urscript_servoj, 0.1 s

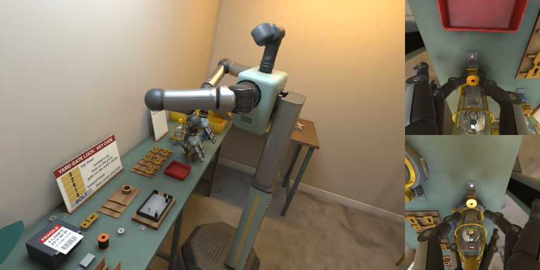R joints 92 26 -116 123 -58 -10 -13, 358 -51 108, -5 16 -99, -96 -27 0, 41, tips 0 -30 145, 23 103 129, 0 29 146, -23 103 129. L joints 80 30 -114 125 -60 -24 2, 339 70 66, 2 -17 -99, 100 7 1, 19, tips 0 20 144, 23 -86 142, 0 -17 145, -23 -79 145. Torso joints 876. Base. Camera -190 1159 824, 35 -82 -46, -87 -47 16
servoj([1.5989, 0.4462, -2.0266, 2.1454, -1.0078, -0.1787, -0.2257]) # right
rq_move(171) # right
set_thumb([0.000, -0.030, 0.145]) # right
set_index([0.023, 0.103, 0.129]) # right
set_middle([0.000, 0.029, 0.146]) # right
set_ring([-0.023, 0.103, 0.129]) # right
servoj([1.4025, 0.5274, -1.9816, 2.1746, -1.0512, -0.4178, 0.0376]) # left
rq_move(217) # left
set_thumb([0.000, 0.020, 0.144]) # left
set_index([0.023, -0.086, 0.142]) # left
set_middle([0.000, -0.017, 0.145]) # left
set_ring([-0.023, -0.079, 0.145]) # left
set_torso([0.876])
set_base([0.000, 0.000, 0.0000])

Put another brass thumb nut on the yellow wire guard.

rq_move(170) # right
set_thumb([0.000, -0.032, 0.145]) # right
set_index([0.023, 0.102, 0.129]) # right
servoj([1.3905, 0.5253, -1.9866, 2.1612, -1.0415, -0.4260, 0.0225]) # left
rq_move(247) # left
set_thumb([0.000, 0.008, 0.139]) # left
set_middle([0.000, 0.002, 0.137]) # left
set_ring([-0.023, -0.078, 0.145]) # left
